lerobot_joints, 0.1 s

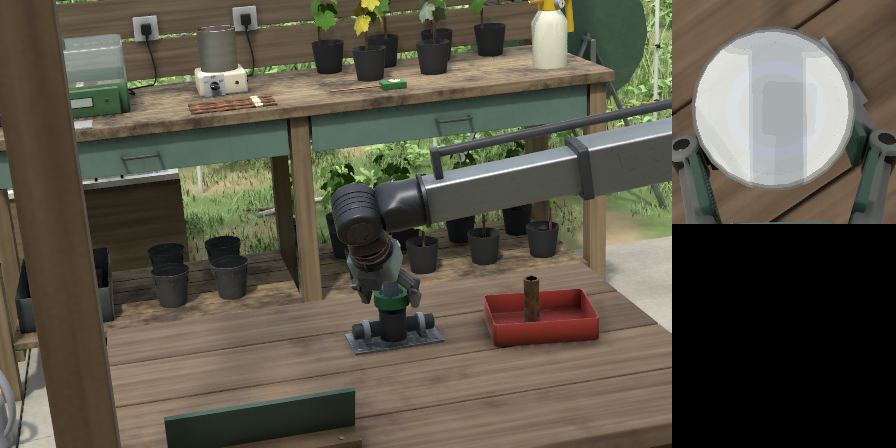R joints -7 83 209 209 -32 -98 114, 875 -25 78, -18 -55 -81, -95 31 0, 72. Torso joints 702. Base. Camera 834 1679 770, 7 -95 -31, -100 -5 -7
{"j1.pos": -6.7, "j2.pos": 82.8, "j3.pos": 209.4, "j4.pos": 209.4, "j5.pos": -32.3, "j6.pos": -98.0, "j7.pos": 114.4, "grip.pos": 75, "t1.pos": 702.1, "forward.pos": 0.0, "left.pos": 0.0, "turn_left.pos": 0.0}

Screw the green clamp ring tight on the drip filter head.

{"j1.pos": -7.4, "j2.pos": 82.1, "j3.pos": 168.6, "j4.pos": 168.6, "j5.pos": -36.4, "j6.pos": -77.5, "j7.pos": 86.0, "grip.pos": 75, "t1.pos": 702.1, "forward.pos": -0.1, "left.pos": 0.0, "turn_left.pos": 0.0}
